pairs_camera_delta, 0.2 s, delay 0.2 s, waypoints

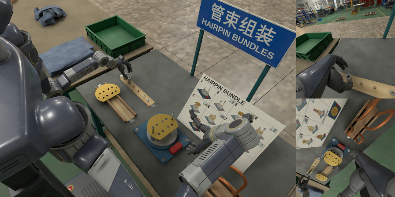R 155 111 752, -61 -36 70, 13 83 54, 96, tips 15 -36 106, 21 130 107, 4 131 108, -12 131 104, -30 124 85. L -126 -158 1264, 40 68 61, -27 73 -63, 46, tips 15 -16 125, 24 -78 125, 6 -77 125, -10 -40 66, -21 -39 60. Base. Camera 942, 1 -66 -76

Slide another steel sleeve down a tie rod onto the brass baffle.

R: position x=+0 y=+0 z=+1 rotation rx=-0.3 ry=+0.2 rz=-0.2 thumb thumb_x=+0 thumb_y=+0 thumb_z=+0 index index_x=+0 index_y=-1 index_z=+0 middle middle_x=+0 middle_y=+0 middle_z=+0 ring ring_x=+0 ring_y=+0 ring_z=+0 little little_x=+0 little_y=+1 little_z=-1 | L: position x=+0 y=+20 z=+23 rotation rx=-0.1 ry=+0.0 rz=+0.0 grip=-15 thumb thumb_x=+0 thumb_y=-7 thumb_z=+0 index index_x=+0 index_y=+9 index_z=+0 middle middle_x=+1 middle_y=+9 middle_z=+0 ring ring_x=+0 ring_y=+0 ring_z=+0 little little_x=+0 little_y=+0 little_z=+0 | base forward=+0 left=+0 turn_left=+0.0
